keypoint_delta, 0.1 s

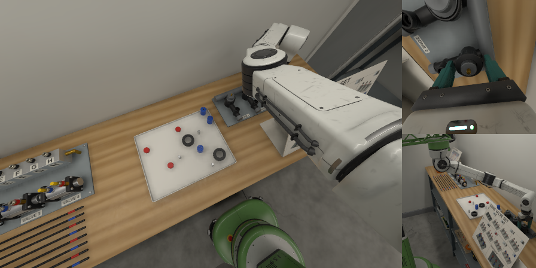R 352 560 518, 0 100 0, -27 0 96, 68. Base. Head -28 68. Camera 629, 0 93 37, 100 0 0

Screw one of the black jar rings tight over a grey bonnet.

R500500500538500522462500478 B500500500 E500499
